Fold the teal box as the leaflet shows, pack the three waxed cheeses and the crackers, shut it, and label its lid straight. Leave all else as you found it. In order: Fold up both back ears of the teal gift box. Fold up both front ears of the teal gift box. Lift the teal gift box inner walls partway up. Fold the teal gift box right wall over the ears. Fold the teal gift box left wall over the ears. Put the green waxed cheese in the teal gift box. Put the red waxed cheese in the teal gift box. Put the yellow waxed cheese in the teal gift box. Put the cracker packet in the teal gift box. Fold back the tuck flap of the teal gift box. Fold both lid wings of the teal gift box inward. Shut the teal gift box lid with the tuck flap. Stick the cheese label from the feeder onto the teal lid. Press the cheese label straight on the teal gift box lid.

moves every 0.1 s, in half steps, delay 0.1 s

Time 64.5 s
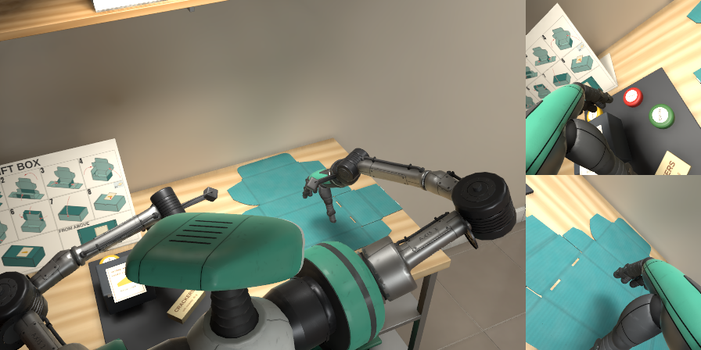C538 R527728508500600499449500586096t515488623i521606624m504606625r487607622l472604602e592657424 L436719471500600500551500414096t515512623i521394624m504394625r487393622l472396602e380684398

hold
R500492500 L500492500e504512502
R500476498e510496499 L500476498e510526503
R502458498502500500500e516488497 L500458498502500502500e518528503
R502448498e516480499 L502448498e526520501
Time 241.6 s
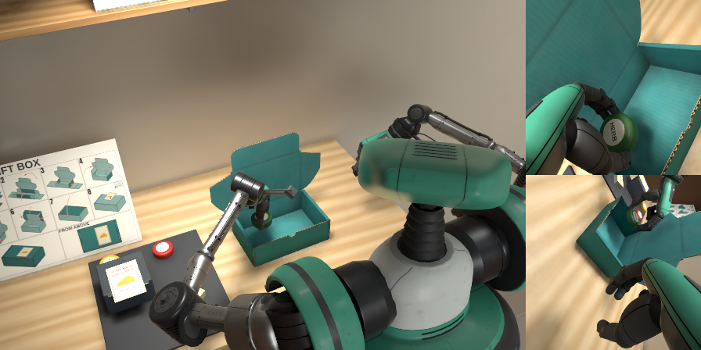C538 R565727541485594530410500456036t515521625i523572625m506573625r490540566l478539560e650689481 L490739510501600501493501400049t515485624i523422625m506422625r490458556l478458551e452707409

L500580506502490500500
L500568500
L500546500
L500524500
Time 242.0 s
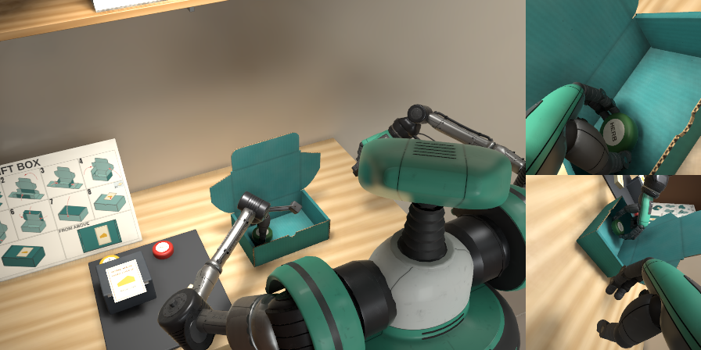C538 R565727541485594530410500456036t515521625i523572625m506573625r490540566l478539560e650689481 L490756511500600501502501400049t515485624i523422625m506422625r490458556l478458551e455712408

hold
hold
hold
Lt500488499i500505500m500507499r500499500
L500502498t500496500i500502500m500502500
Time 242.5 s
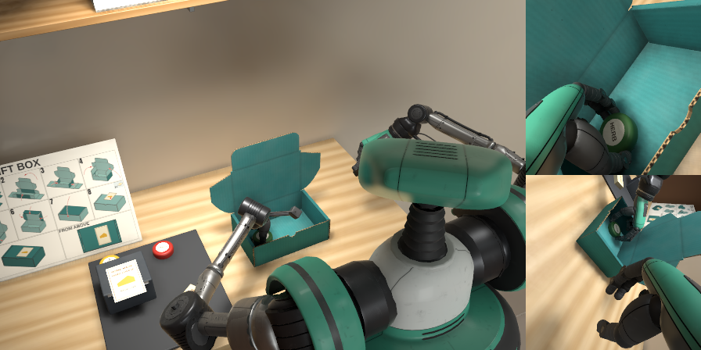C538 R565727541485594530410500456036t515521625i523572625m506573625r490540566l478539560e650689481 L490758511500600502502502400050t515486624i524422625m506421625r490457556l478458551e455713408

L500500498t500501500i500499500m500499500r500501500
L500498498t500501500i500499500m500499500r500501500
L500490498t500502500i500498500m500498500
L500480498t500502500i500498500m500498500
L500458498t500505500i500495500m500495500r500500501l500501501
L502436496t500508500i500491500m500491500r500502503
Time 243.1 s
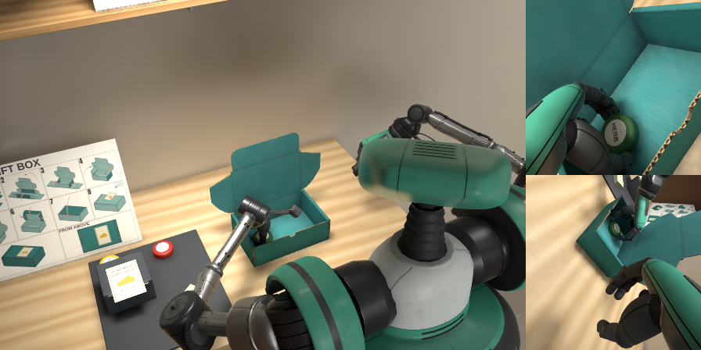C538 R565727541485594530410500456036t515521625i523572625m506573625r490540566l478539560e650689481 L490757511500600501502501400054t515488624i524419625m506419625r490458556l478458551e455713408

L504414494r500501506l500501504
L504410492r500501504l501502505
L502438494498500502500l501501506
L500474496r500500502
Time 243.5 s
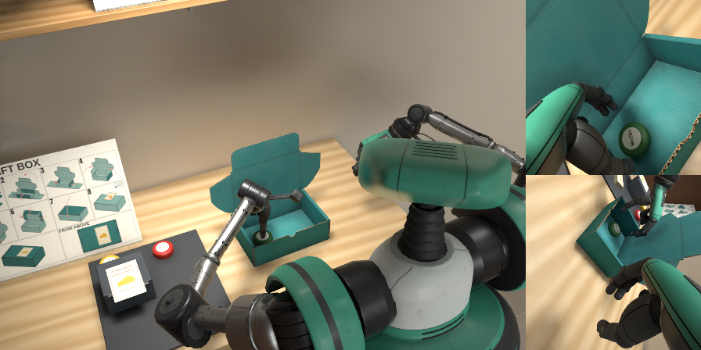C538 R565727541485594530410499456036t515521625i523572625m506573625r490540566l478539560e650689481 L491741510500600502502502400070t515496624i524411625m506410625r490460561l478460555e453708409

Lr500500502
Lr500500502l501500502
L494498498t500502500i500498500m500498500r500500502
L463494476t500504500i500496500m500496500r500500502e476488469
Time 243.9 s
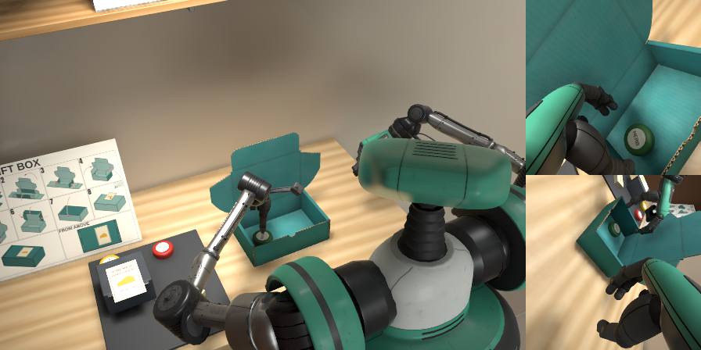C538 R565727541485594530410500456036t515521625i523572625m506573625r490540566l478539560e650689481 L491738510500600501502501400071t515496624i524410625m506410625r490460563l479461559e453707410

L429490454r500500502e457482439
L411488445500498500500e454480425
L413490451500494500500e464482432
L422492464500488500500
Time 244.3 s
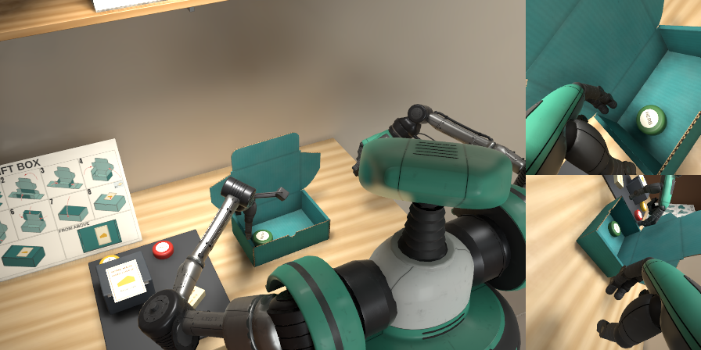C538 R565727541485594530410499456036t515521625i523572625m506573625r490540566l478539560e650689481 L479737503500600501502501400078t515500624i524407625m506406625r490460566l479461560e446704400

L431496476500480500500
L441498489498472498500
L446500499500466500500
L450502503500464500500
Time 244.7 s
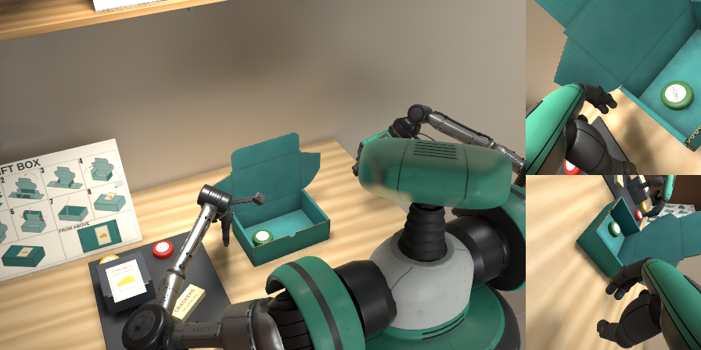C538 R565727541485594530410499456036t515521625i523572625m506573625r490540566l478539560e650689481 L465735497500600501515501401079t515500624i524407625m506406625r490460566l479461560e442702391

L452504505500464500500
L454502505500462500500
L454502505500462500500
L452502505500462500500
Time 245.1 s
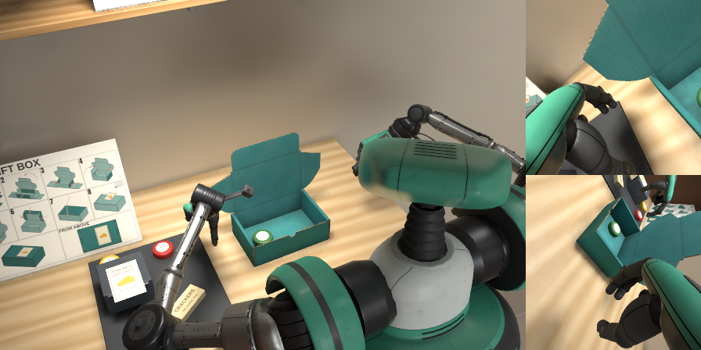C538 R565727541485594530410500456036t515521625i523572625m506573625r490540566l478539560e650689481 L454736498500600501540501409079t515500624i524407625m506406625r490460566l479461560e443702392

L452502507500462502500
L452502507500462502500
L452502505500464500500
L452502505500464500500
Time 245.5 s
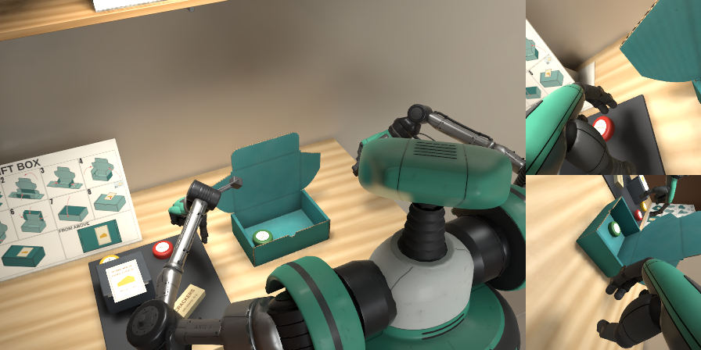C538 R565727541485594530410500456036t515521625i523572625m506573625r490540566l478539560e650689481 L444737499500600501563501423079t515500624i524407625m506406625r490460566l479461560e444703395

L452502505500462500500
L452502505500462502500e507494524
L452502505500462502500e507492526
L454502507500464500500
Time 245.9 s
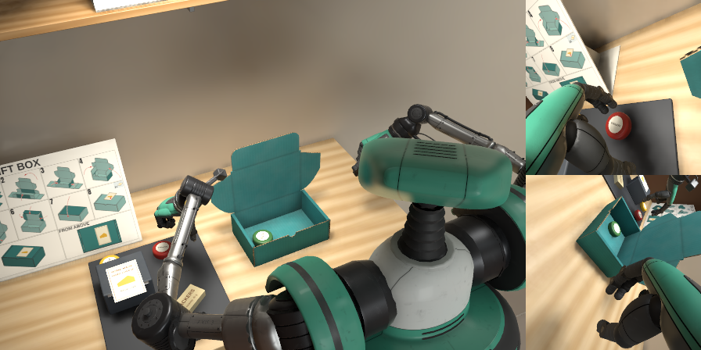C538 R565727541485594530410500456036t515521625i523572625m506573625r490540566l478539560e650689481 L434738500500600500581500442079t515500624i524407625m506406625r490460566l479461560e445702400

L452504505500462500500
L452502505500462500500
L454502505502464502500
L472500504502478502500
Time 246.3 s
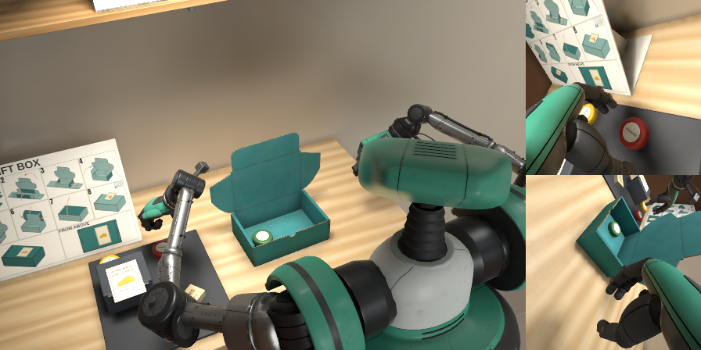C538 R565727541485594530410500456036t515521625i523572625m506573625r490540566l478539560e650689481 L425738501500600500594500465079t515500624i524407625m506406625r490460566l479461560e447701406

L490500501
hold
L500500498500500500500
L500504500
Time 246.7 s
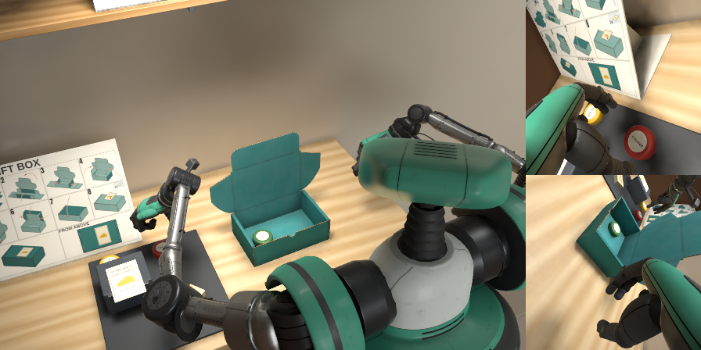C538 R565727541485594530410500456036t515521625i523572625m506573625r490540566l478539560e650689481 L421738501499600501597501475079t515500624i524407625m506406625r490460566l479461560e449701409

L500530500
L500556500
L500568500
L500564500
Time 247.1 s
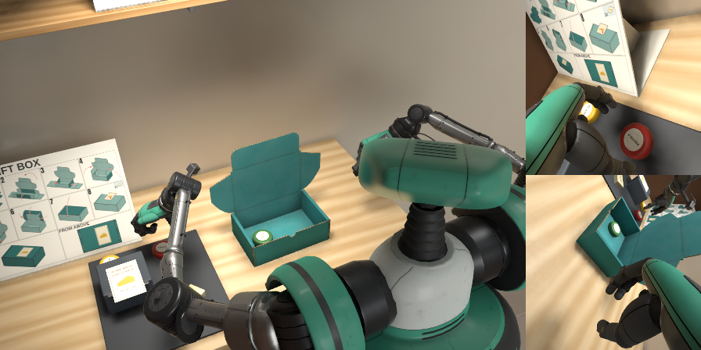C538 R565727541485594530410500456036t515521625i523572625m506573625r490540566l478539560e650689481 L421744501499600500597501475079t515500624i524407625m506406625r490460566l479461560e449703408

L502554500
L500542500
L500524500
hold
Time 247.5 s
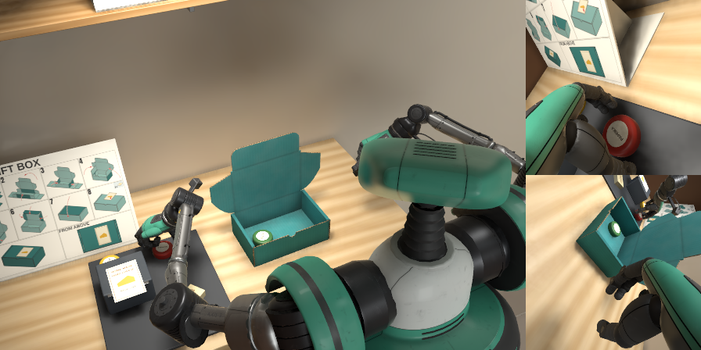C538 R565727541485594530410500456036t515521625i523572625m506573625r490540566l478539560e650689481 L421756501499600500597501475079t515500624i524407625m506406625r490460566l479461560e451707408

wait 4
L500498500
hold
hold
Lt500493500i500506500m500505500
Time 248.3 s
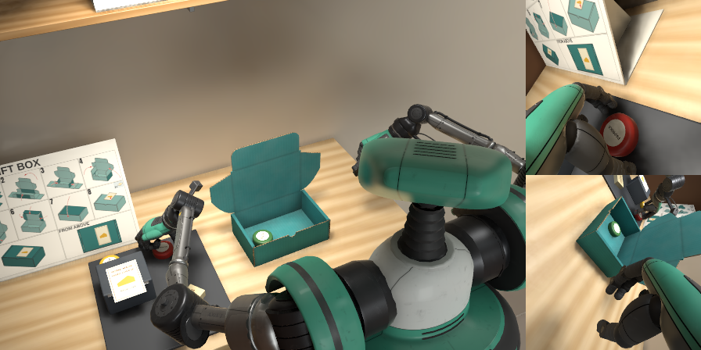C538 R565727541485594530410500456036t515521625i523572625m506573625r490540566l478539560e650689481 L421757501499600500597501475079t515500624i524407625m506406625r490460566l479461560e452707408

Lt500488500i500512500m500511500
Lt500487500i500512500m500512500
Lt500488500i500512500m500512500
Lt500499500i500502500m500504500
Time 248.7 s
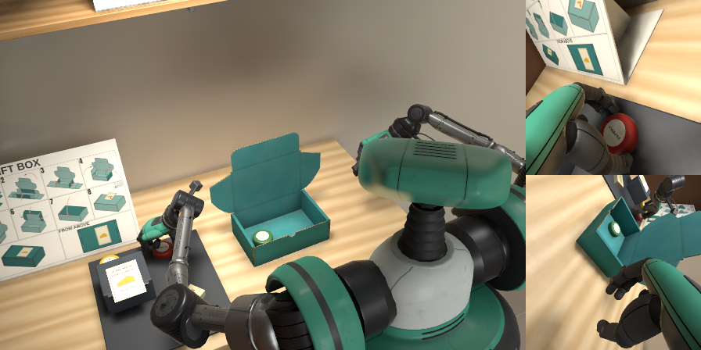C538 R565727541485594530410500456036t515521625i523572625m506573625r490540566l478539560e650689481 L421757501499600500597501475055t515488624i524419625m506418626r490460566l479461560e452707408

Lt501496500i500502500m500501499r500500499l500500499
Lt501489499i499504500m500503499r500500497l500500497
Lt501484498i499507499m500505498
Lt501486498m500506499r500500497l501500497
Lt501484498i499510499m500509499r500500497
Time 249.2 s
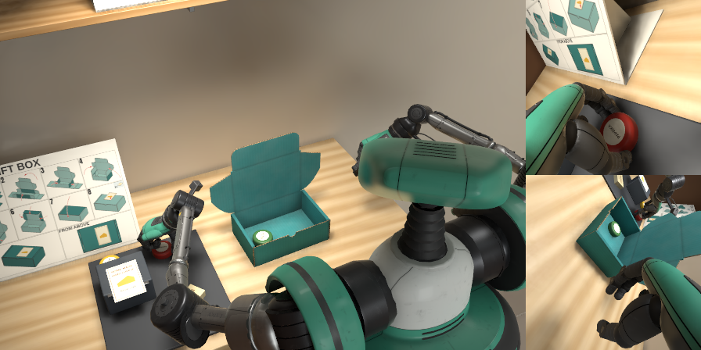C538 R565727541485594530410500456036t515521625i523572625m506573625r490540566l478539560e650689481 L421757501499600500597501475049t515485624i524421625m506420625r490460563l479461557e452707408

Ll501499498
Lr500500497l500500498
Ll500500498
L502476498r500499497l500500498e492488500
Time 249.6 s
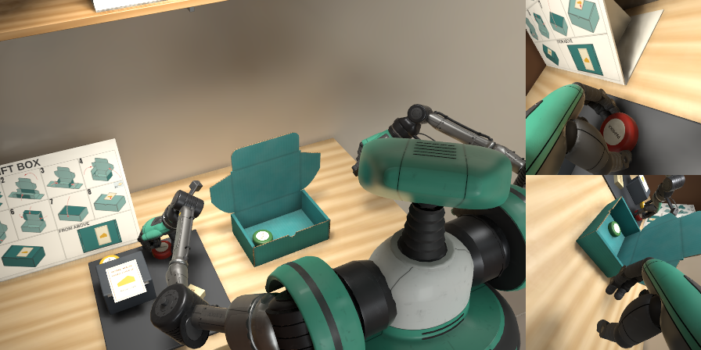C538 R565727541485594530410500456036t515521625i523572625m506573625r490540566l478539560e650689481 L421757501499600500597501475049t515485624i524421626m506421625r490460560l479460554e452707408

L504436498500502500500e484474497
L508410498500508500500l500499498
L518418497500514500500
L530444494498522500500t500484498r500499499l500499499
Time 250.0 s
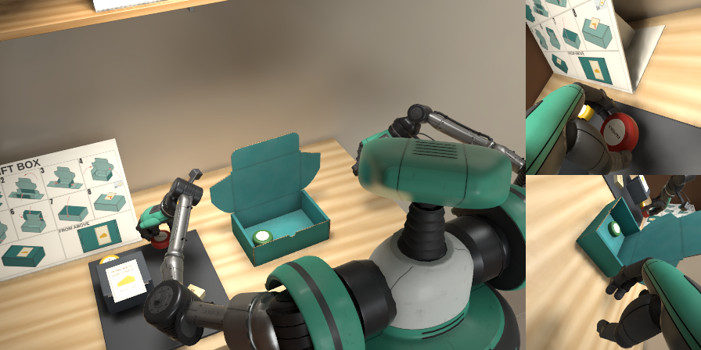C538 R565727541485594530410500456036t515521625i523572625m506573625r490540566l478539560e650689481 L422744501499600501596501471048t515485624i524422626m506421625r490459557l479460552e449703407

L540466494498530500500
L546482495500536500500
L550490493500538500500m500507498r499499499l500499499
L550494493500540500500
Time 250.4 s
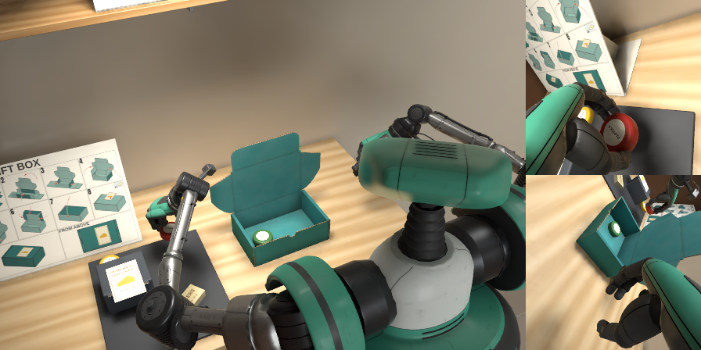C538 R565727541485594530410499456036t515521625i523572625m506573625r490540566l478539560e650689481 L430738500499600501587501451049t515485624i524422626m506422625r490458557l478459551e446702403

L552494493498540500500
L552496493498540500500
L552496493500540498500
L550494493500540498500
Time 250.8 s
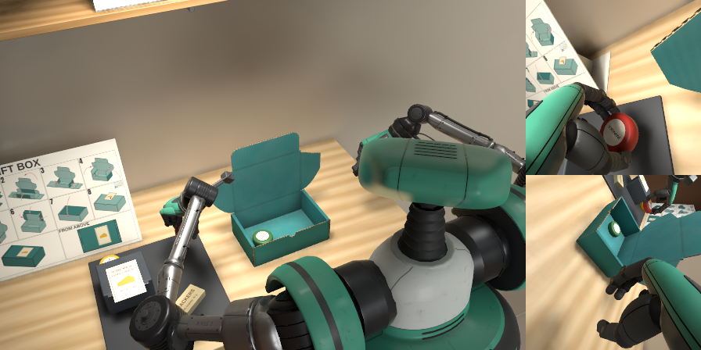C538 R565727541485594530410499456036t515521625i523572625m506573625r490540566l478539560e650689481 L441737499499600500570501429049t514485624i524422626m506422625r490458556l478458551e444703398

L550494493500540500500
L550494493500540500500e491492483
L550494495500540500500
L550492495500540500500
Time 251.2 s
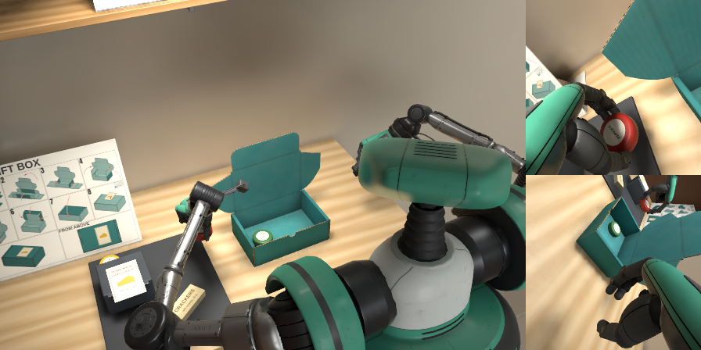C538 R565727541485594530410499456036t515521625i523572625m506573625r490540566l478539560e650689481 L451736498499600501548501412049t514485624i524422626m506422625r490458556l478458551e443702393

L552494493500540498500
L552494493500538498500
L552494495500538500500
L558496503500534500500
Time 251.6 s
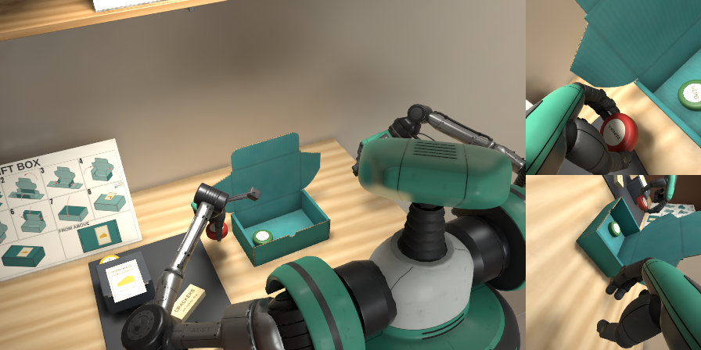C538 R565727541485594530410500456036t515521625i523572625m506573625r490540566l478539560e650689481 L462735497500600501522501402049t514485624i524422626m506422625r490458556l478458551e442701391

L565498512498528500500
L577502526498520500500
L586504539500514498500
L595508547
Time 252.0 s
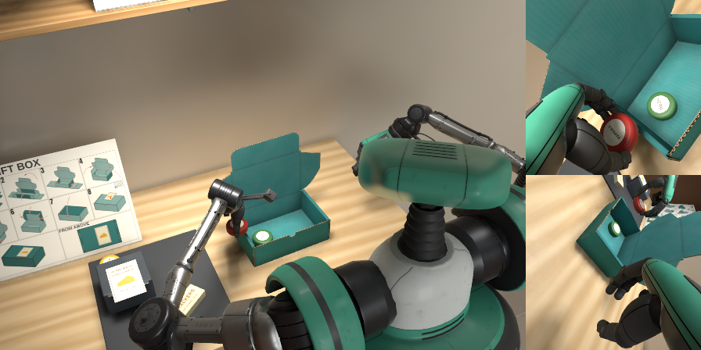C538 R565727541485594530410500456036t515521625i523572625m506573625r490540566l478539560e650689481 L476735501500600500503500400049t514485624i524422626m506422625r490458556l478458551e444703397

L599508554e546512577
L603510558e553508581
L603510558e560506580
L582508545
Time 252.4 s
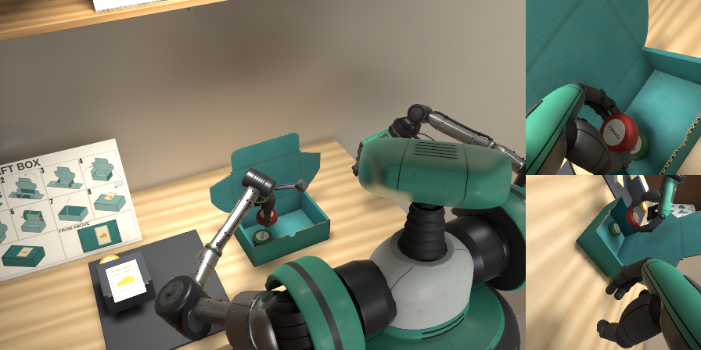C538 R565727541485594530410500456036t515521625i523572625m506573625r490540566l478539560e650689481 L497737512500600500502500400049t514485624i524422626m506422625r490458556l478458551e453706412

L543502522
hold
hold
hold
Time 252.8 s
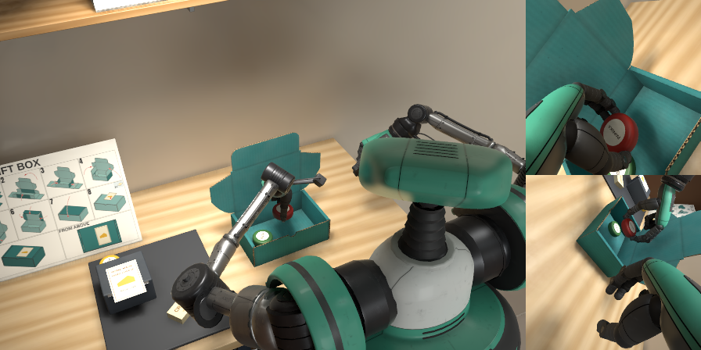C538 R565727541485594530410499456036t515521625i523572625m506573625r490540566l478539560e650689481 L505737516500600501502501400049t514485624i524422626m506422625r490458556l478458551e460707420

hold
hold
L500500500
L498500500
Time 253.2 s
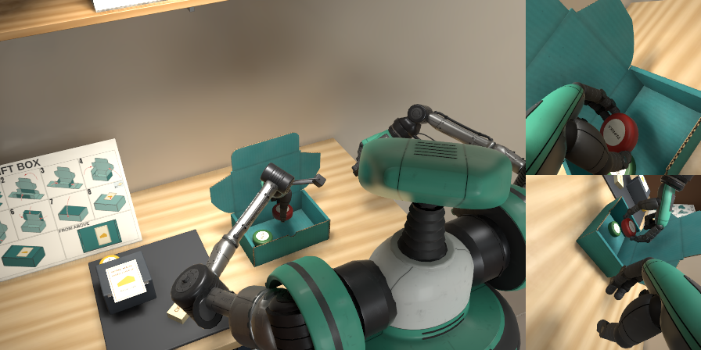C538 R565727541485594530410499456036t515521625i523572625m506573625r490540566l478539560e650689481 L505737516500600501502501400049t514485624i524422626m506422625r490458556l478458551e460707420

hold
hold
hold
L498538506500498500500
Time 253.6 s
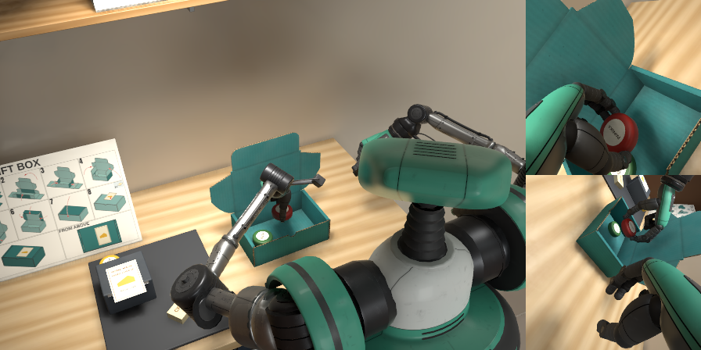C538 R565727541485594530410500456036t515521625i523572625m506573625r490540566l478539560e650689481 L504737516500600501502501400049t514485624i524422626m506422625r490458556l478458551e460707420

L495574510500496500500
L496590508
L498576504
L500560500
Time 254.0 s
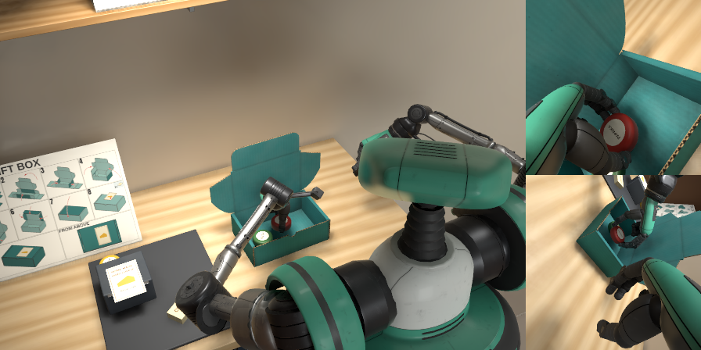C538 R565727541485594530410500456036t515521625i523572625m506573625r490540566l478539560e650689481 L504751518500600500503500400049t514485624i524422626m506422625r490458556l478458551e462711418

L500542498
L502520500
hold
Lt502483497m500506499r500499500
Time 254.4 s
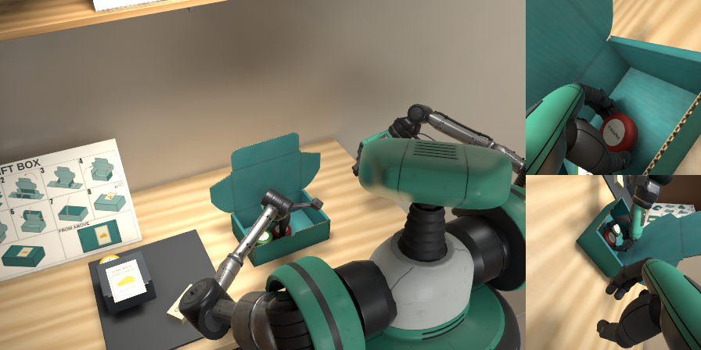C538 R565727541485594530410500456036t515521625i523572625m506573625r490540566l478539560e650689481 L504758518500600501503501400049t514486624i524422626m506422625r490458556l478458551e463714417

hold
Lt501487498i500506499m500505499
Lt500496500i500502500m500502500
Lt500501500i500499500m500499500r500501500
L500502498t500501500i500498500
L498500498t500501500i500498500m500498500
L498490500t500502500i500498500m500498500
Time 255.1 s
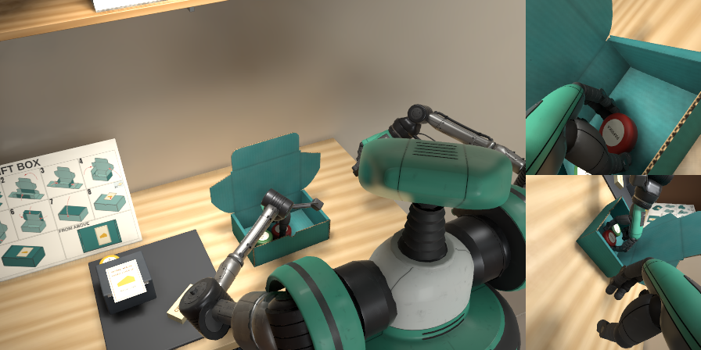C538 R565727541485594530410500456036t515521625i523572625m506573625r490540566l478539560e650689481 L504758518500600501503501400052t514488624i524420626m506420625r490458556l478458551e463714417

L500478500t500505500i500495500m500494500r500500501l500501501
L502456498t501508500i500491500m500491500r500501502l501503503
L502436494r500501506l500501504e485476509
L502414492m501497500r500501504l501501503e483468511
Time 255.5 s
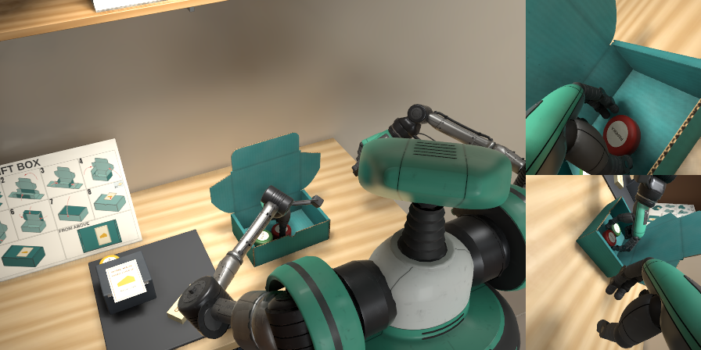C538 R565727541485594530410500456036t515521625i523572625m506573625r490540566l478539560e650689481 L504754518500600501503501400063t514493624i524414626m506414625r490458557l478460552e463713417

L504410492l501501505e487468513
L502436494r500500502l501501504
Ll500500504
Lr500500502l500500502
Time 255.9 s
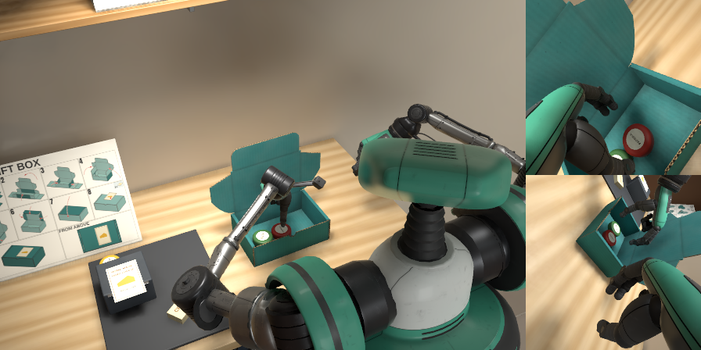C538 R565727541485594530410500456036t515521625i523572625m506573625r490540566l478539560e650689481 L504738516500600501503501400071t515496624i524410626m507411625r490459562l479461557e460707420

Lr500500502
L494500498t500502500i500497500m500497500r500500502
L461496478t500504500i500496500m500495500r500500502
L427492454m500496500
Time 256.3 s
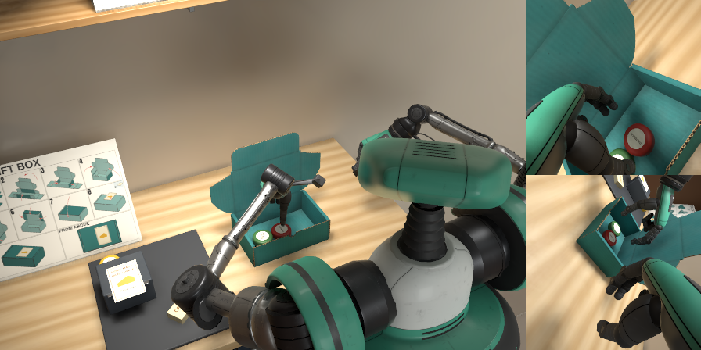C538 R565727541485594530410500456036t515521625i523572625m506573625r490540566l478539560e650689481 L504738516500600501503501400072t515497624i524410626m507410625r490459564l478461559e460707419

L403490440
L401490440
L403490444
L407490447498496502500e456476425
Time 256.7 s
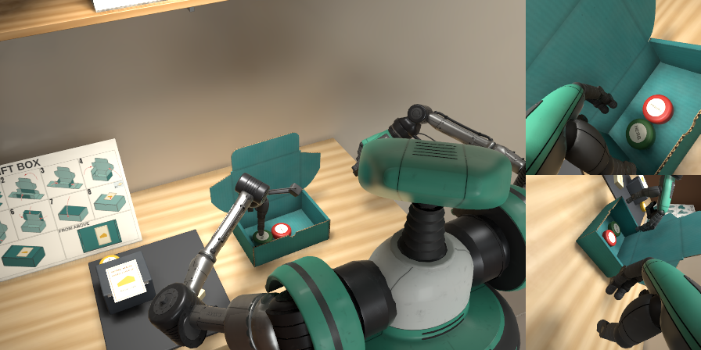C538 R565727541485594530410499456036t515521625i523572625m506573625r490540566l478539560e650689481 L487736506500600501504501400079t515500624i524407626m507406625r490459566l479461559e450706406

L410492457498490502500e464474436
L414494465498484502500
L421496477498476502500
L427496486498470502500
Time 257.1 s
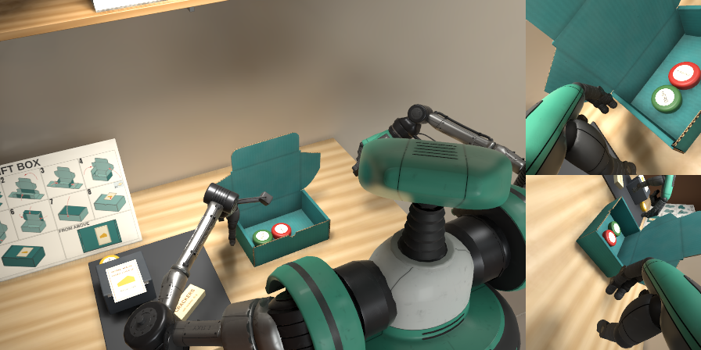C538 R565727541485594530410499456036t515521625i523572625m506573625r490540566l478539560e650689481 L468735497499600501510501400079t515500624i524407626m507406625r490459566l479461559e442702392

L428496494498464502500
L428498496496462502500
L428498496496462504500
L428498496498462504500
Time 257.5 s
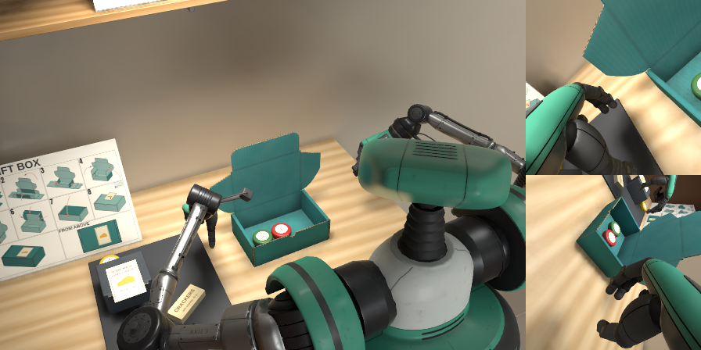C538 R565727541485594530410499456036t515521625i523572625m506573625r490540566l478539560e650689481 L453735494498600498533499406079t515500624i524407626m507406625r490459566l479461559e441700389

L428498496498462504500
L428500496498462504500
L430500496498462504500
L430500494498460504500
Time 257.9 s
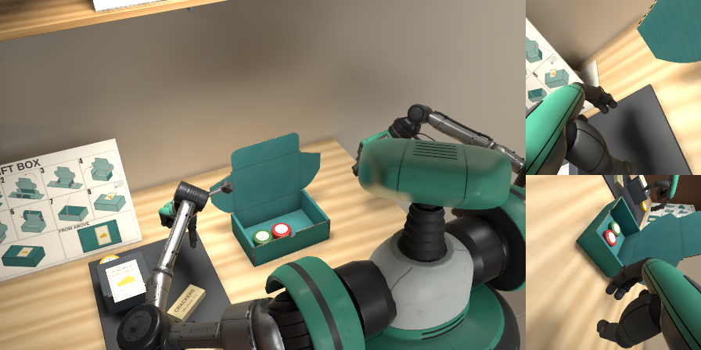C538 R565727541485594530410500456036t515521625i523572625m506573625r490540566l478539560e650689481 L438735493497600496557498418079t515500624i524407626m507406625r490459566l479461559e441699390

L428498494498460504500
L428498496498462504500e501488518
L428498496498462504500
L428498496498462504500
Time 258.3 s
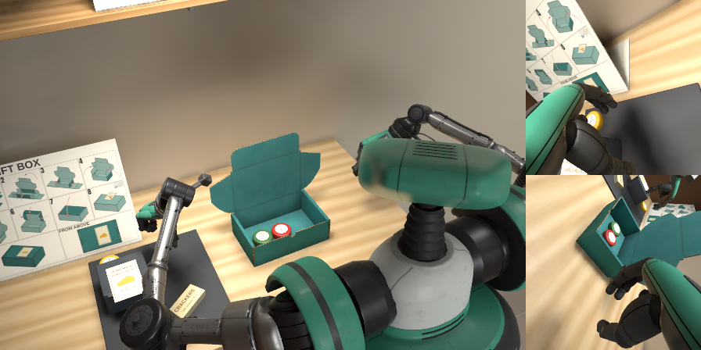C538 R565727541485594530410500456036t515521625i523572625m506573625r490540566l478539560e650689481 L424735492497600493577498436079t515500624i524407626m507406625r490459566l479461559e441699394

L428500496498462502500
L428500496498462502500
L428498496498462504500
L428498494496462504500
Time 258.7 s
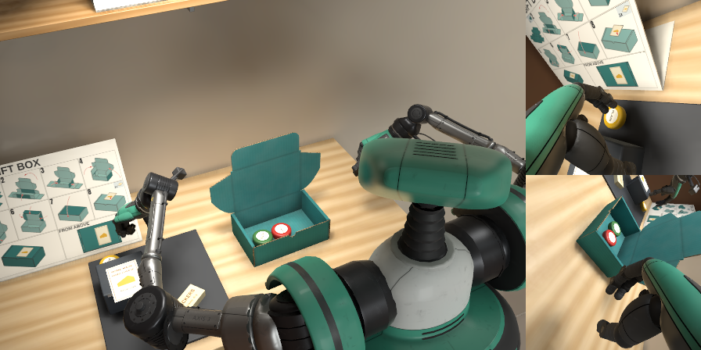C538 R565727541485594530410500456036t515521625i523572625m506573625r490540566l478539560e650689481 L409735491498600490591498459079t515500624i524407626m507406625r490459566l479461559e443697400

L428500496498462504500
L430506496498464504500
L438516498498468504500
L448524499498472504500
